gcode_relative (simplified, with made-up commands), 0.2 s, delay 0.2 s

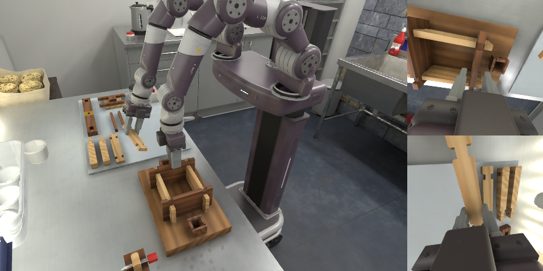R 520 -143 85, 36 4 -93, 93 2 37, 31. L 464 134 126, -1 0 -100, -10 -99 0, 36. Base. Camera 714 712 673, -43 -69 -58, -86 50 4

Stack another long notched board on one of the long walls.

T1 G91 G1 X-6.9 Y24.8 Z15.1 A1.0 B-10.9 C3.5 S0.1
T2 G91 G1 X-1.0 Y-13.8 Z19.0 A0.0 B0.0 C-10.2 S35.8
